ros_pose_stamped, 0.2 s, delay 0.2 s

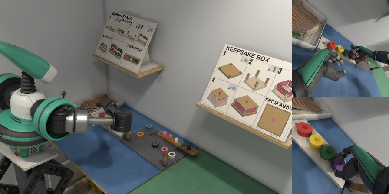R 568 -69 48, -1 3 -100, 99 13 0, 40, tips 15 18 124, 24 73 125, 6 74 126, -10 43 56, -22 41 51. L 460 106 90, -6 -97 -24, -96 -1 26, 22, tips 15 -28 124, 21 -66 126, 4 -66 125, -13 -66 122, -27 -68 109. Base. Camera -641 -1279 1165, 68 56 -47, 64 -77 1
right_pose: {position: {x: 0.5682, y: -0.0688, z: 0.0480}, orientation: {x: -0.661, y: -0.750, z: -0.009, w: 0.013}}
right_gripper: {position: 0.0404}
right_thumb: {thumb_x: 0.0149, thumb_y: 0.0180, thumb_z: 0.1241}
right_index: {index_x: 0.0238, index_y: 0.0731, index_z: 0.1254}
right_middle: {middle_x: 0.0060, middle_y: 0.0738, middle_z: 0.1256}
right_ring: {ring_x: -0.0105, ring_y: 0.0432, ring_z: 0.0557}
right_little: {little_x: -0.0218, little_y: 0.0414, little_z: 0.0511}
left_pose: {position: {x: 0.4601, y: 0.1063, z: 0.0899}, orientation: {x: 0.614, y: -0.495, z: 0.356, w: 0.502}}
left_gripper: {position: 0.0221}
left_thumb: {thumb_x: 0.0150, thumb_y: -0.0284, thumb_z: 0.1239}
left_index: {index_x: 0.0210, index_y: -0.0655, index_z: 0.1258}
left_middle: {middle_x: 0.0040, middle_y: -0.0656, middle_z: 0.1250}
left_ring: {ring_x: -0.0127, ring_y: -0.0660, ring_z: 0.1217}
left_little: {little_x: -0.0273, little_y: -0.0679, little_z: 0.1092}
base: {forward: 0.0000, left: 0.0000, turn_left: 0.000}

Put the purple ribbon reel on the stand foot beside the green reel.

right_pose: {position: {x: 0.5677, y: -0.0694, z: 0.0468}, orientation: {x: -0.661, y: -0.750, z: -0.009, w: 0.014}}
right_gripper: {position: 0.0471}
right_thumb: {thumb_x: 0.0150, thumb_y: 0.0139, thumb_z: 0.1242}
right_index: {index_x: 0.0240, index_y: 0.0765, index_z: 0.1256}
right_middle: {middle_x: 0.0061, middle_y: 0.0772, middle_z: 0.1258}
right_ring: {ring_x: -0.0107, ring_y: 0.0435, ring_z: 0.0554}
right_little: {little_x: -0.0214, little_y: 0.0414, little_z: 0.0512}
left_pose: {position: {x: 0.4600, y: 0.1061, z: 0.0900}, orientation: {x: 0.614, y: -0.495, z: 0.356, w: 0.502}}
left_gripper: {position: 0.0223}
left_index: {index_x: 0.0212, index_y: -0.0653, index_z: 0.1252}
left_middle: {middle_x: 0.0039, middle_y: -0.0664, middle_z: 0.1254}
left_little: {little_x: -0.0272, little_y: -0.0681, little_z: 0.1093}
base: {forward: -0.0002, left: 0.0001, turn_left: 0.000}
